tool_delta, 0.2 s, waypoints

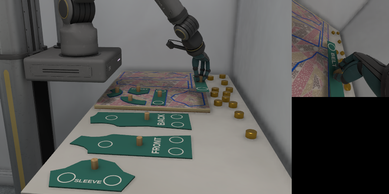R 197 272 1066, 0 100 0, 72 0 69, 9, tips 13 27 104, 18 49 106, 3 49 106. Base. Camera 365, 0 31 95, 100 0 0

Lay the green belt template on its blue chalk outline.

R551559501500500500491t501508498i499495498m500497499 B500500500
